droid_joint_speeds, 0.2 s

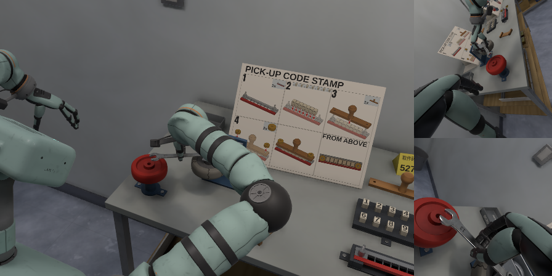R joints 124 67 -89 102 107 -63 54, 602 -97 985, 4 2 -100, 86 51 5, 9, tips 13 29 104, 18 51 105, 4 50 106. L joints -13 130 54 107 152 -66 10, 480 201 1056, -1 0 -100, -64 76 0, 81, tips 13 10 103, 18 -89 104, 3 -90 105. Torso joints 122. Base. Camera -156 -493 1682, 74 31 -60, 41 -91 3

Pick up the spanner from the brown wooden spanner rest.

[-0.04, 0.02, 0.02, 0.04, -0.06, 0.06, -0.06, 1.00, 0.000, 0.000, 0.000, 0.000, 0.000, 0.000, 0.000, 0.000, 0.000, 0.00, 0.00, 0.00, 0.00, 0.00, 0.00, 0.00, 0.00, 0.000, 0.000, 0.000, 0.000, 0.000, 0.000, 0.000, 0.000, 0.000, 0.000, 0.000, 0.000, 0.00]
